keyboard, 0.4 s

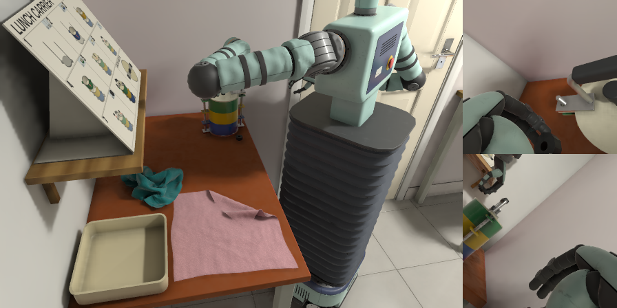R 284 633 1354, -72 70 6, -69 -72 6, 22, tips 13 22 105, 18 56 106, 4 56 105. L -63 540 1116, 0 100 0, 91 0 -41, 21, tips 13 -22 104, 18 -55 105, 3 -55 105. Base. Camera 753, 1 59 80, 100 -1 0

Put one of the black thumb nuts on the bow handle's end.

R> x1 L> a31 r24 w50 q2 x14
